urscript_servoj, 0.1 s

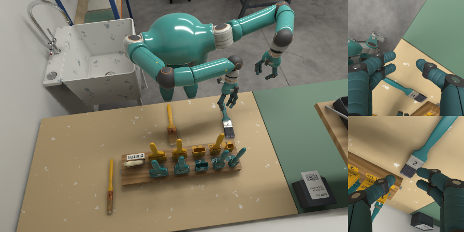R joints 131 6 -74 79 80 -99 -19, 418 197 136, 38 -8 -92, -44 86 -25, 35, tips 0 -27 145, 12 25 146, -12 25 147. L joints 132 132 -87 133 112 -102 -119, 278 425 178, -1 0 -100, 85 52 -1, 33, tips 0 26 145, 12 -25 147, -12 -25 147. Torso joints 397. Base. Camera 906 -91 1010, -48 2 -88, 12 99 -5
servoj([2.2866, 0.0965, -1.2895, 1.3792, 1.4048, -1.7200, -0.3380]) # right
rq_move(184) # right
set_thumb([0.000, -0.027, 0.145]) # right
set_index([0.012, 0.025, 0.146]) # right
set_middle([-0.012, 0.025, 0.147]) # right
servoj([2.2966, 2.3072, -1.5228, 2.3202, 1.9567, -1.7809, -2.0735]) # left
rq_move(188) # left
set_thumb([0.000, 0.026, 0.145]) # left
set_index([0.012, -0.025, 0.147]) # left
set_middle([-0.012, -0.025, 0.147]) # left
set_torso([0.397])
set_base([0.000, 0.000, 0.0000])

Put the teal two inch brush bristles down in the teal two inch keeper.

servoj([2.2002, 0.0717, -1.2129, 1.3040, 1.4700, -1.6920, -0.0470]) # right
rq_move(185) # right
set_thumb([0.000, -0.026, 0.146]) # right
set_middle([-0.012, 0.025, 0.146]) # right
servoj([2.2962, 2.3075, -1.5239, 2.3196, 1.9560, -1.7800, -2.0741]) # left
set_middle([-0.012, -0.025, 0.146]) # left
set_base([0.000, 0.000, -0.0002])
